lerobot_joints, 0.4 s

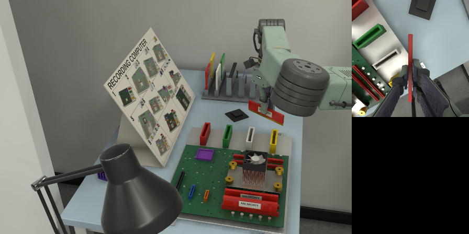R joints -47 105 84 130 74 84 -49, 567 -123 107, 0 -1 -100, -55 -83 1, 6. Torso joints 621. Base. Camera 509 1024 809, 24 -81 -54, -97 -25 -5
{"j1.pos": -47.2, "j2.pos": 105.4, "j3.pos": 84.3, "j4.pos": 129.8, "j5.pos": 74.5, "j6.pos": 84.1, "j7.pos": -49.1, "grip.pos": 5, "t1.pos": 620.7, "forward.pos": 0.0, "left.pos": 0.0, "turn_left.pos": 0.0}

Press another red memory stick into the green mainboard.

{"j1.pos": -62.3, "j2.pos": 104.4, "j3.pos": 84.7, "j4.pos": 133.4, "j5.pos": 76.1, "j6.pos": 83.7, "j7.pos": -54.0, "grip.pos": 0, "t1.pos": 620.7, "forward.pos": 0.1, "left.pos": -0.1, "turn_left.pos": 0.0}
